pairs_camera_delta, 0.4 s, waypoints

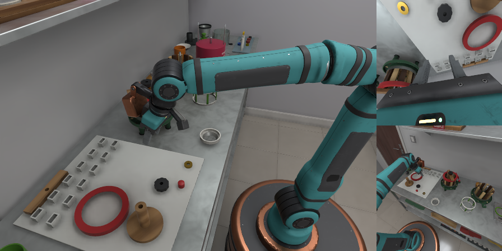R -116 32 738, -31 64 70, -42 57 -70, 47. Base. Camera 1499, -2 -78 -62

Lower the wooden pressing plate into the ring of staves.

position x=-13 y=+119 z=-109 rotation rx=+2.8 ry=-4.5 rz=+3.9 | base forward=+0 left=+0 turn_left=+0.0
